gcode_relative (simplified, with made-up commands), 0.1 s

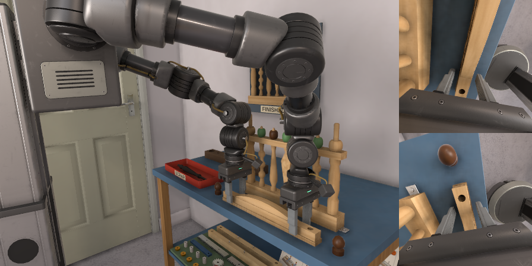R 544 -287 28, 0 0 -100, -98 -20 0, 48. L 492 -45 28, 0 0 -100, -98 -21 0, 48. Base. Camera 49 -801 433, 38 90 -20, 91 -40 -5

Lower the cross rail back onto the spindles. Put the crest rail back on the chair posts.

T1 G91 G1 X0.3 Y-0.3 Z-0.5 A0.0 B0.0 C0.0 S7.8
T2 G91 G1 X0.0 Y0.0 Z0.0 A0.0 B0.0 C0.0 S8.4
